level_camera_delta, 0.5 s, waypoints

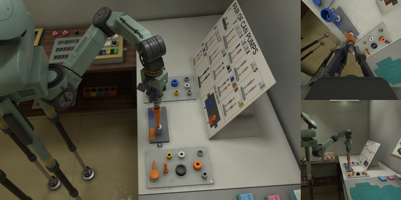R -33 791 670, 0 100 0, 79 0 -61, 19. Base. Camera 1053, -5 77 64, 100 7 0

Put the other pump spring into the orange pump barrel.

R500508500500500500496
